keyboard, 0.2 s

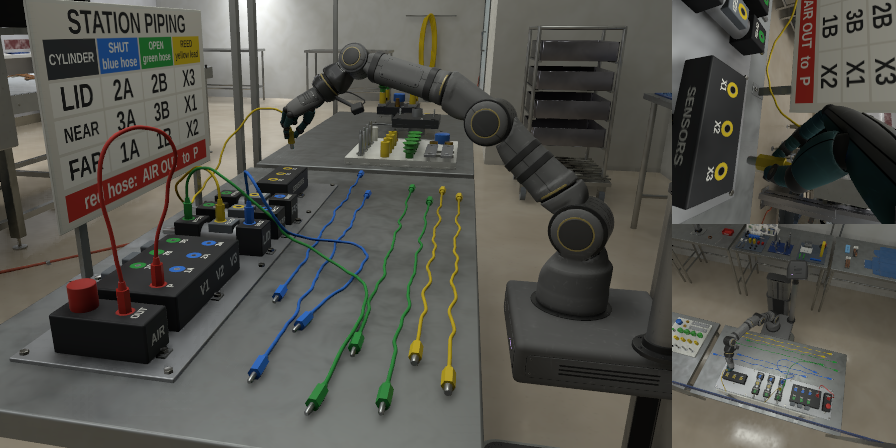R -100 223 1316, -31 83 46, -86 -4 -51, 2, tips 12 28 105, 13 48 106, 6 38 53. Base. Camera 357, 0 31 95, 100 0 0

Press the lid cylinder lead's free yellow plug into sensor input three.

> a6 f19 w13 i2 q1 x2
